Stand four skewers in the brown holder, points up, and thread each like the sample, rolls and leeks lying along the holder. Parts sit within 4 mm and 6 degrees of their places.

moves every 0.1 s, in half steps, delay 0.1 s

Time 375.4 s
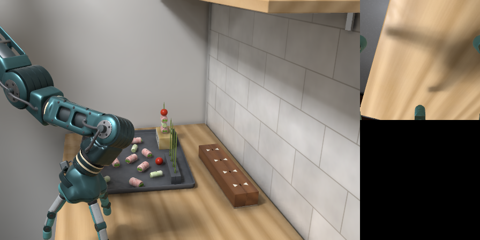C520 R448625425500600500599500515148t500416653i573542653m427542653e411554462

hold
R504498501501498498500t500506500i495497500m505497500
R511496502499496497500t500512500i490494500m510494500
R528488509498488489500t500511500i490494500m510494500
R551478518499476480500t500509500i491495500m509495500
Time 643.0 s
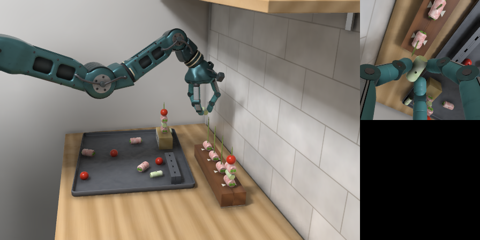C520 R518594542511599502402511483021t500479653i516509652m484509652e441562508

R519504496i498496499m502496499
R515504496i497496499m502496499
R507504497500500500500i497496499m502496499
R500506500i497496498m502496499
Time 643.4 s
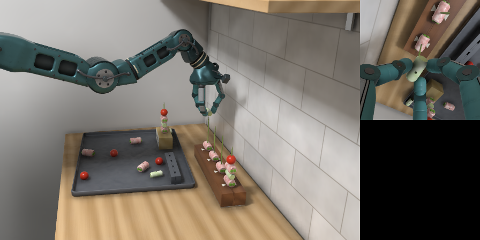C520 R521595542509600502402509482022t500479653i516509653m484509652e443557507

R499506502i497496498m502496499
R500510500i497496498m502496498
R500510500i498496498m502496498
Ri498496498m502496498
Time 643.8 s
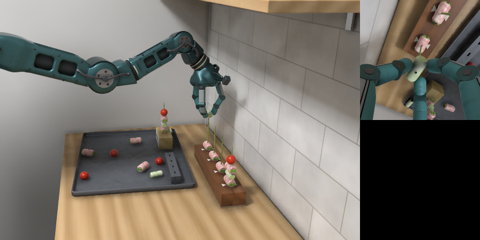C520 R521596542509600502402509482021t500479653i516509652m484509653e443558507

R500500500i498496498m501496499
Ri497496499m501496499
Ri497496499m501496499
R500504500i497496499m502496499
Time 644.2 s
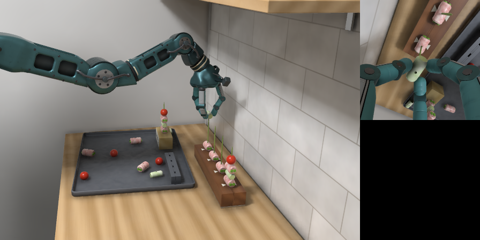C520 R521596542509600502402509482022t500479653i516509652m484509652e443558507

R500510500i497496498m502496499
R500524500i497496498m502496499
R500542500i497496498m502496499
R500554500i498496498m502496498
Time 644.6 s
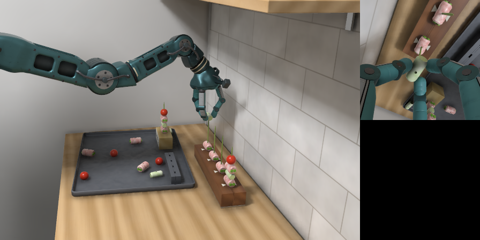C520 R521599542508600502402509482021t500479653i515509653m484509652e443559507

R500560500i498496498m502496498
R500560500i498496498m502496498
R500558500i497496498m501496499
R500548500i497496499m501496499
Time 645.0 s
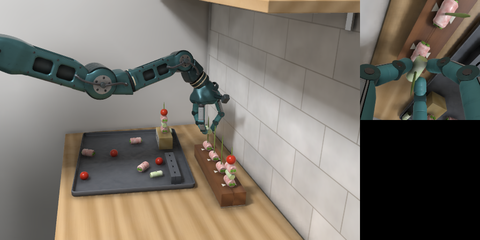C520 R521611542508600502402509482021t500479653i516509652m484509652e441562506

R500532500i497496499m501496499
R500516500t500504499i499498500m501498500
Rt500499500i500500499m501500500
R500502500i501500500m499500500
